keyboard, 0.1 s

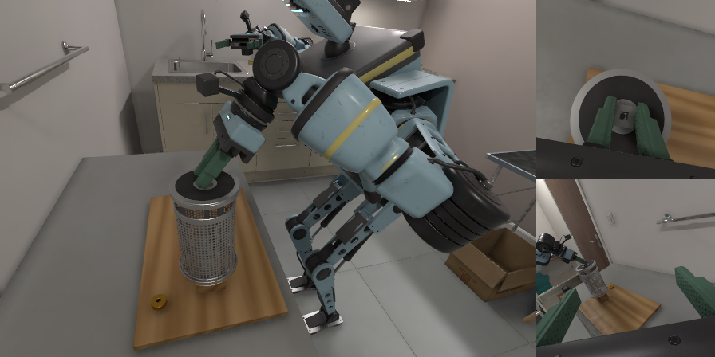R -111 111 1045, -40 7 -91, -91 9 40, 110. L -93 245 399, -56 81 -16, -28 -1 96, 23. Base. Camera 533, 4 52 85, 100 -7 0

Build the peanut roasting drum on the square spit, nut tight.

L> a1 f2 x9
